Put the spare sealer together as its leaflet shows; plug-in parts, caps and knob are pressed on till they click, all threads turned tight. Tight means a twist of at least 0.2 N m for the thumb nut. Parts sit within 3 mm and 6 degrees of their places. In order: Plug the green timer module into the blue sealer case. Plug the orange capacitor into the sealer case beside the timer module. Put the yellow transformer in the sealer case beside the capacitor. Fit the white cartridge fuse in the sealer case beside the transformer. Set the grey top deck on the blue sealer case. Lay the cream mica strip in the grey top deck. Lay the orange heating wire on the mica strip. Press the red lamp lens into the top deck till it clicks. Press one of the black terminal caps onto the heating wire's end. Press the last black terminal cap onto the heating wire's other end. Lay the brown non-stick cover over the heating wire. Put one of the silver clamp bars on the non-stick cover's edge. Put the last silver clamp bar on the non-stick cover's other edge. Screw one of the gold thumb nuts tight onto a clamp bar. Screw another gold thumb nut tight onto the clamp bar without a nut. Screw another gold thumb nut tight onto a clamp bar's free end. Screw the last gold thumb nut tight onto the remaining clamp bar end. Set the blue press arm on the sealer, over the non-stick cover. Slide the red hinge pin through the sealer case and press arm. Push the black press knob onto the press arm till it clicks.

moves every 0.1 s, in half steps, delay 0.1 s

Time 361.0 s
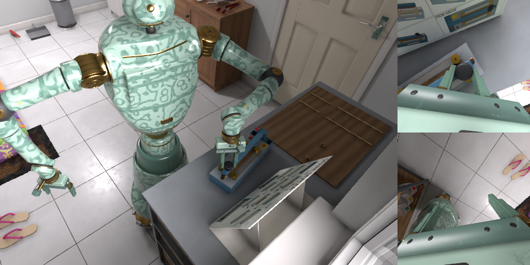C547 R353781414500600500400500507110e341654420 L539723415502597475401500489038e582664485

L500524503
L500526503
L502522501
L500516503
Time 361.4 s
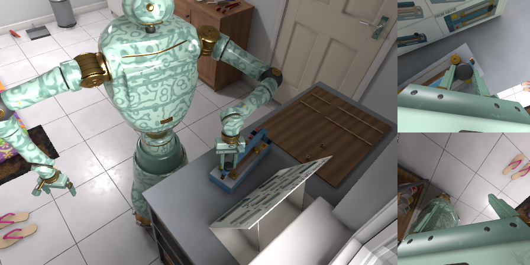C547 R353781414500600500400500507110e341655420 L538724415503596473401500489038e582665486

L500506503
L500502503
L500498503
L500498503500500500500
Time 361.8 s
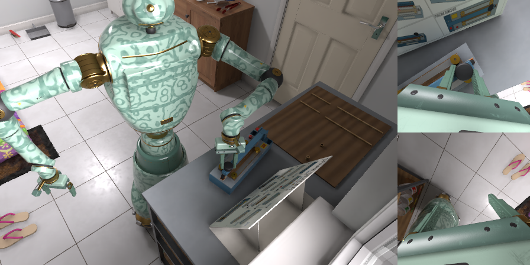C547 R353781414500600500400500507110e341655420 L538724415502597474401499489038e582665486

hold
L500498500
hold
hold
